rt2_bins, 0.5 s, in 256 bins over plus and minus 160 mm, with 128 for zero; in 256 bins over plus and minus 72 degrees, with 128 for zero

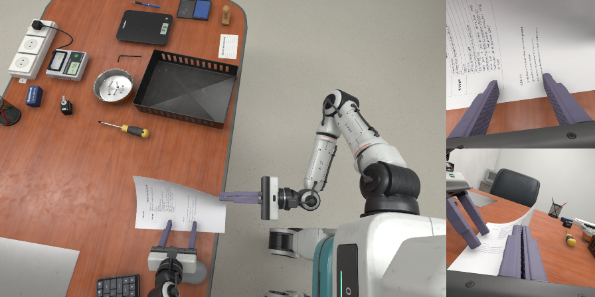R 411 -210 845, 99 10 0, 10 -98 16, 2. L 533 -114 758, 6 -71 -70, -100 -8 0, 70. Camera 396 -53 1683, 4 -35 -94, -99 -14 1

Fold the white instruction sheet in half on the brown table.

0 136 147 129 103 127 141 254 132 141 128 128 128 136 116
